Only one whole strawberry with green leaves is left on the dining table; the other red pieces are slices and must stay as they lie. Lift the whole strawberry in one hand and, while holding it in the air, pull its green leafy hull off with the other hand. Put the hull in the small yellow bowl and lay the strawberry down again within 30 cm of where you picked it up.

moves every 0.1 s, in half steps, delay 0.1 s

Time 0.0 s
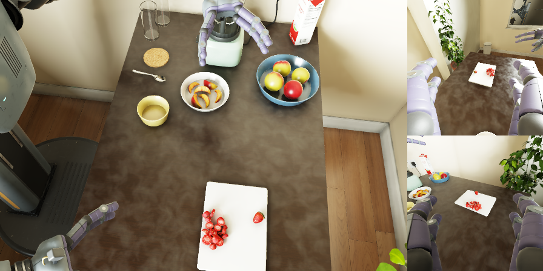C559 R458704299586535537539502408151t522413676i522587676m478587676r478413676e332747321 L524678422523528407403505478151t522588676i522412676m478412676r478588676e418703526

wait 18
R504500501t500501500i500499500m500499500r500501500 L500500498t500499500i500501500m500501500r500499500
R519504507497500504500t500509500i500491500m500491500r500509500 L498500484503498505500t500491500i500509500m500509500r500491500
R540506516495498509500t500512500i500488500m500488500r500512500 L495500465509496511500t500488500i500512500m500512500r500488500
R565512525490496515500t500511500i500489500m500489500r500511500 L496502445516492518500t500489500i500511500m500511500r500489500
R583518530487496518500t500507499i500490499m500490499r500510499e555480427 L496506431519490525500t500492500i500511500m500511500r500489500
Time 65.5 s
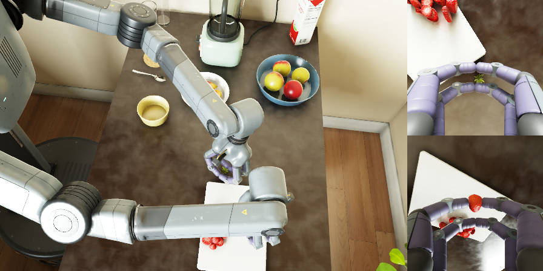C559 R539751324502600495539495408019t523481656i522519656m478507657r478493657e432692315 L520759370486598485426500567000t522509655i522493656m478492656r478508655e454690458

Ri504492496 Lt500518502i500479501m500480501r500520501
Ri504492496 Lt500516500i500481501m500482501r500518501
Ri504492496
Ri504492496
Ri504492496
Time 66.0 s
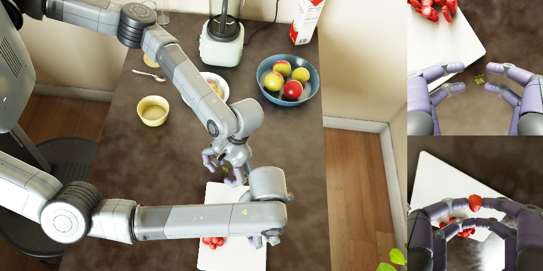C559 R539751324502600495539495408019t523481656i522519656m478507657r478493657e432692315 L520759370486598485426500567038t522529656i522471656m478471656r478529656e454690458

Ri504492496
Ri504492496
Ri504492496 L498500502
Ri504492496 L493512507
Ri504492496 L488526514
Ri504492496 L490528513
Ri504492496 L495524505
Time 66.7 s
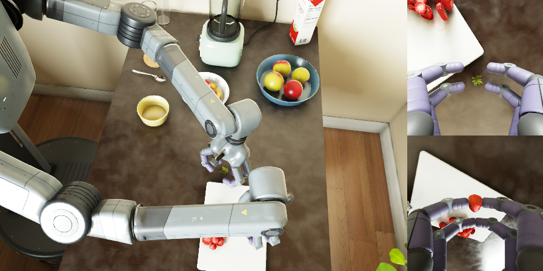C559 R539751324502600495539495408019t523481656i522519656m478507657r478493657e432692315 L519761371486598485426500567040t522529656i522470656m478471656r478530656e453692460

Rt499505497i504492496 L498520500
Ri504492496 L500516498
Ri504492496 L500510500
Ri504492496 L500508500
Ri504492496 L500504500
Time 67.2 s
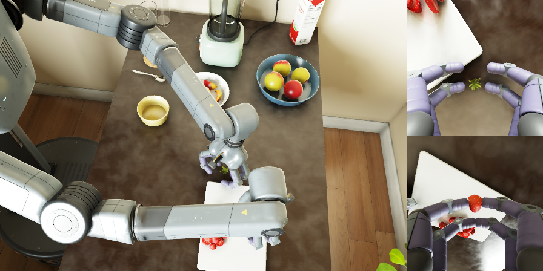C559 R539751324502600495539495408018t522481656i522519656m478507657r478493657e432692315 L519767372486598485426500567040t522529656i522470656m478471656r478530656e452694460

Ri504492496
Ri504492496
Ri504492496
Ri504492496 Lt500498500i500502500m500502500r500498500
Ri504492496 L498498498493500505500
Ri504492496 L496498497486500510500r500498500
Ri504492496 L498500500491500509500
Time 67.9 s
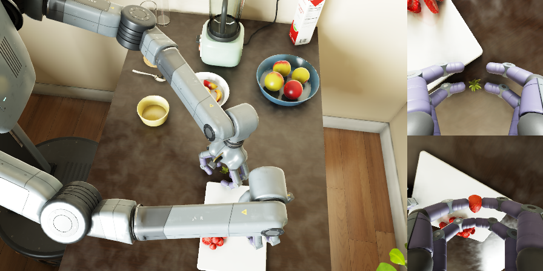C559 R539751324502600495539495408018t521481656i522519656m478507657r478493657e432692315 L518767372485597483426500567037t522528656i522472656m478472656r478528656e452695460

Ri504492496
Ri504492496 L498504500
Ri504492496
Ri504492496
Ri504492496
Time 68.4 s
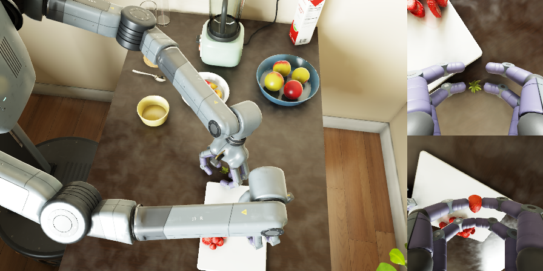C559 R539751324502600495539495408018t521481656i522519656m478507657r478493657e432692315 L518767371481596479426500567036t522528656i522472656m478473656r478527656e452695460

Ri503492496 Lr500501501
Ri503492496 L500502500
Ri503492496 Lt500498500i500503500m500503501r500497501
Ri503492496 L500500500t500495500i500505500m500505500r500495500
Ri503492496 Li500505500r500495500
Ri503492496 Lt500496500i500505500m500505500r500495500
Ri503492496 Li500505500m500505500r500495500
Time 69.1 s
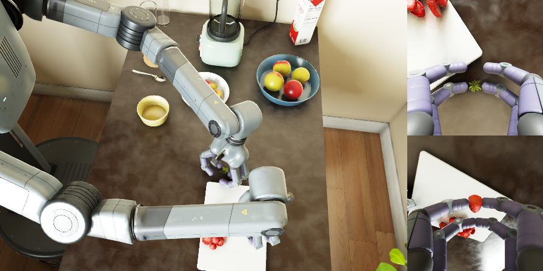C559 R539751324502600495539495408018t521481656i522519656m478507657r478493657e432692315 L518767371481596479426500567027t522523656i522477656m478477656r478523656e452695460

Ri503492496 Lt500498500i500505500m500505500r500495500
Ri503492496 Lt500497500i500505500m500505500r500495500
Ri503492496 Lt500496500i500505500m500505500r500495500
Ri503492496 Lt500496500i500505500m500499500r500495500
Ri503492496 Lt500496500i500505500r500495500
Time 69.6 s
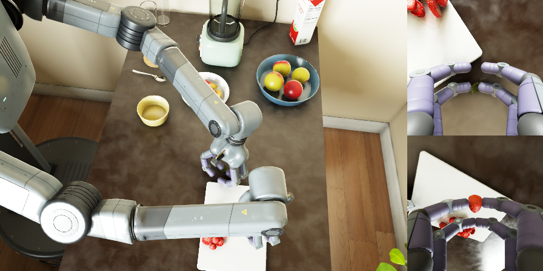C559 R539751324502600495539495408018t521481656i522519656m478507657r478493657e432692315 L518767371481596479426500567015t522518656i522484656m478484656r478515656e452695460

Ri503492496 Lt500496500i500505500r500495500
Ri503492496 Lt500496500i500505500r500495500
Ri503492496 Lt500496500i500505500r500495500
Ri503492496 Lt500496500i500505500r500495500
Ri503492496 Lt500496500
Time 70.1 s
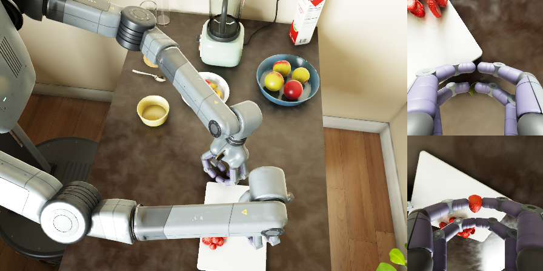C559 R539751324502600495539495408018t521481656i522519656m478507657r478493657e432692315 L518767371481596479426500567001t522512656i522491656m478481656r478508656e452695460

Ri503492496 Lt500496500
Rt501505498i503492496 Lt500495500r500501500
Ri503492496 Lt500500498i500503498m500502499r500498498
Ri503492496 Lt500500498i500504497m500503499r500497498
Ri503492496 Lt500499498i500505498m500504499r500496499
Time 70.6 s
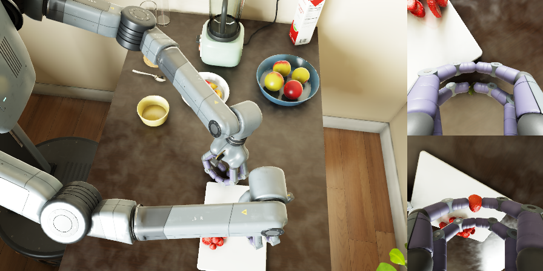C559 R539751324502600495539495408019t522481656i522519656m478507657r478493657e432692315 L518767371481596479426500567000t522509656i522493656m478481655r478506655e452695460

Ri503492496 Lr500496499
Ri503492496 Li500504499
Ri503492496 L500496500
Ri503492496 L500490500
Ri503492496 L500486500e503490505
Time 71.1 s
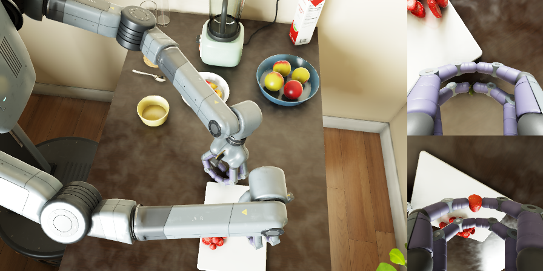C559 R539751324502600495539495408019t523481656i522519656m478507657r478493657e432692315 L518766371481596479426500567000t522510656i522494656m478482656r478505656e452695460

Ri503492496 L498482500t500498499i500503498e505488507
Ri503492496 L500478502
Ri503492496 L500476502i500502498
Ri503492496 L500476500t500499499
Ri503492496 L498476498
